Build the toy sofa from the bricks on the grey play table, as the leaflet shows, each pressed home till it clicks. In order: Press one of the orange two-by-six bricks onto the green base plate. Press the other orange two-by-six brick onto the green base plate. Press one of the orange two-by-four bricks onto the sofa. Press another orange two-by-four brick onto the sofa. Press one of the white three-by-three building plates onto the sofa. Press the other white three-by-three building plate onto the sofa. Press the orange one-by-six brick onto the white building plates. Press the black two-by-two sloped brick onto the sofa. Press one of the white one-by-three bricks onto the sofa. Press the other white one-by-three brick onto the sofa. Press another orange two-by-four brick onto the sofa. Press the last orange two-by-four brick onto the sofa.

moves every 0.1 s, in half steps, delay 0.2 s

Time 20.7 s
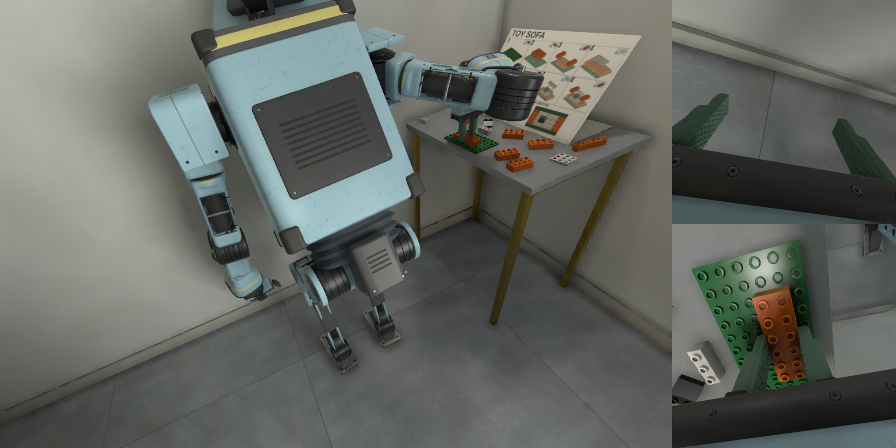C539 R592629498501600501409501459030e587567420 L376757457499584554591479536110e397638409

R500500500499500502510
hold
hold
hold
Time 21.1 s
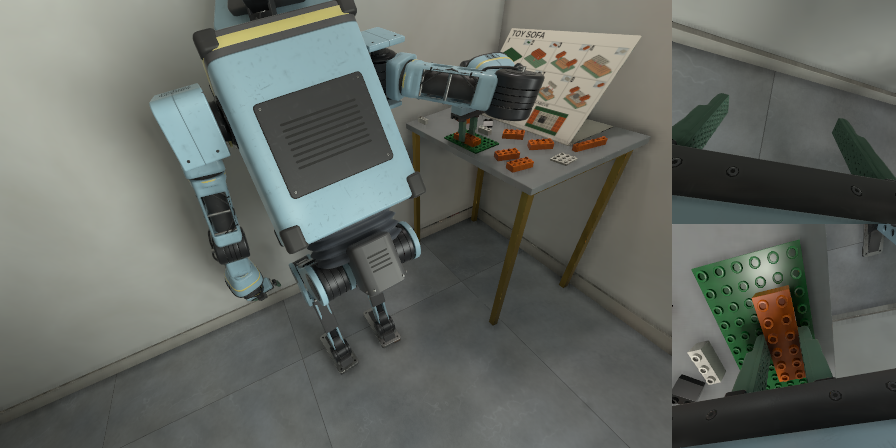C539 R593629498500600501409501459039e587567420 L376756457499584554591479536110e397638409

R500496500
R500476500
R500456504500504500500
R505458524500526500500
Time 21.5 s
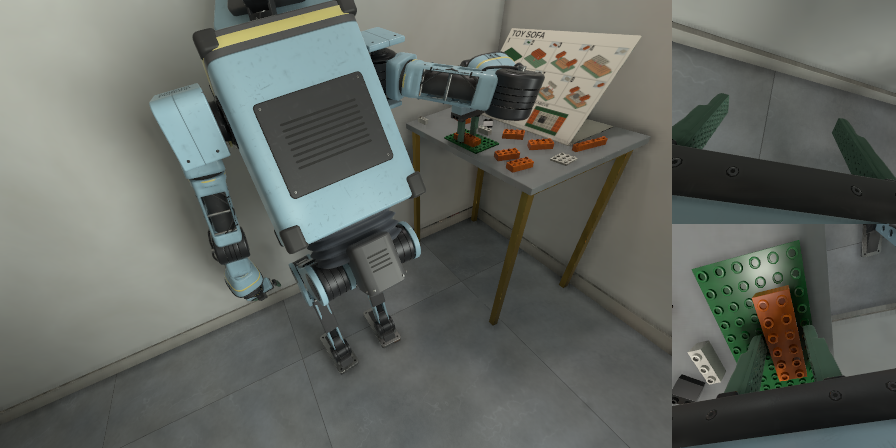C539 R593627498500600501409500459040e587566420 L376756457499584554591479536110e397638409

R509474545500548500540
R514486560500560500540
R514492564500566500540
R513496566500570500540
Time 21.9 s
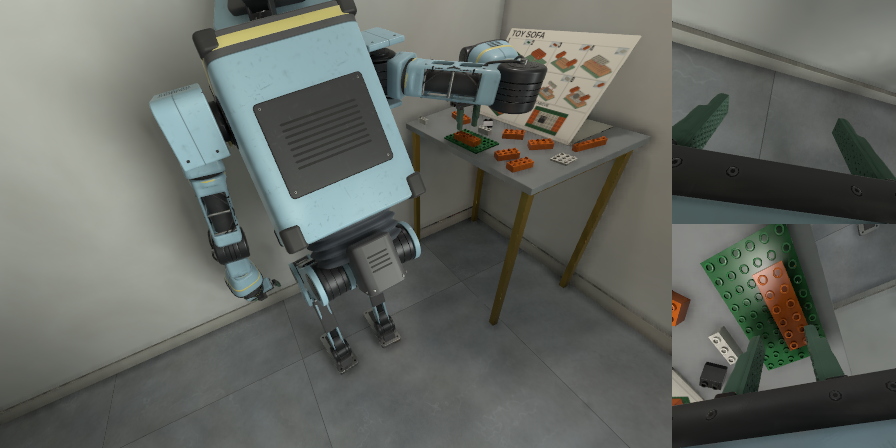C539 R594620506500600501401500488057e592566428 L376756457499584554591479536110e397638409

R513498566498570499538
R513498566498568499500
R514496564500568500500e521500563
R514496564500568500500
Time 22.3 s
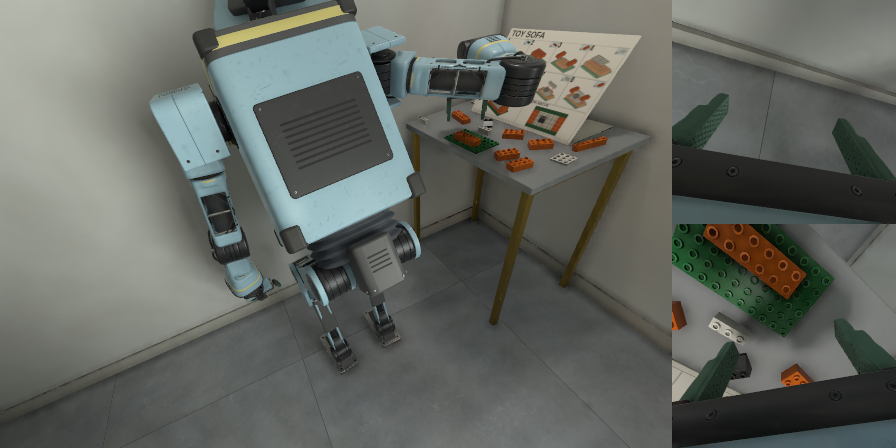C539 R597620521500600500408500539110e599568443 L376756457499584554591479536110e397638409

R512496564500568500500
R512498566501570498500
R514498564501568498500
R514502560500562500500
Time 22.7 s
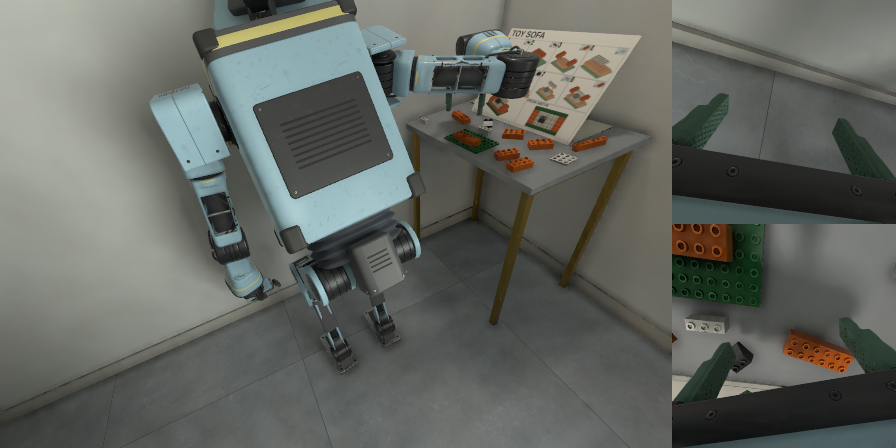C539 R600619533500600500434500576110e601568453 L376756457499584554591479536110e397638409

R512506555502556501500
R507520540503542499500e502496538
R504528526501526498500
R502520510500512500500
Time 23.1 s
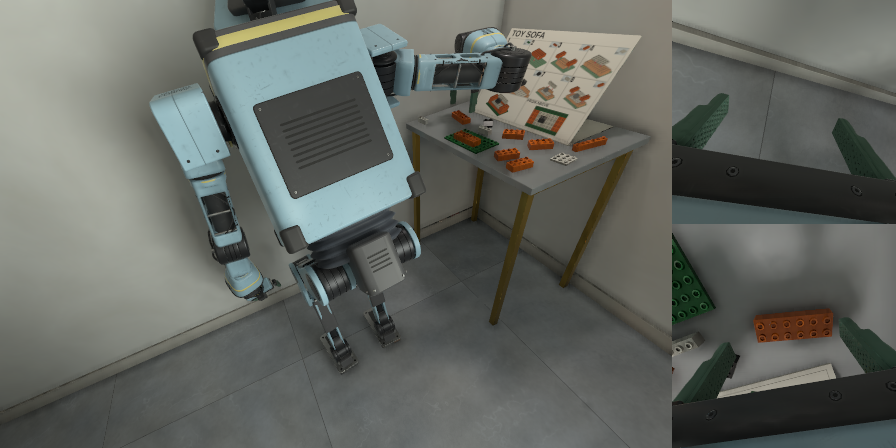C539 R602620546499600501474499597110e603568466 L376756457499584554591479536110e397638409

hold
R500500500
hold
R500502500501500498500
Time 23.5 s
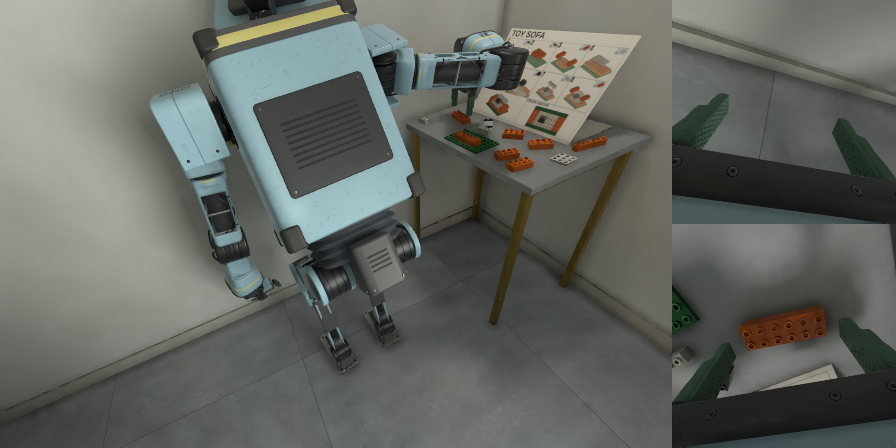C539 R603624548500600501482499598110e603568469 L376756457499584554591479536110e397638409

R500516500
R503528499501500498500
R503530499
R500528500
R500518500
